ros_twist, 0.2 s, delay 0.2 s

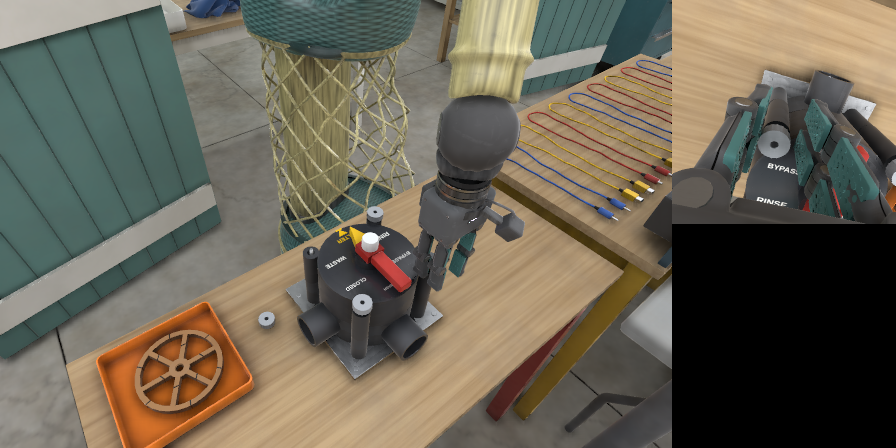R 622 -574 163, 0 0 -100, -26 -97 0, 33. Camera 749 -975 645, -45 55 -71, 77 63 0

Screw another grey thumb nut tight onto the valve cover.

twist: {linear: {x: -0.175, y: 0.020, z: -0.002}, angular: {x: 0.00, y: 0.00, z: 0.00}}
gripper: {position: 0.032}
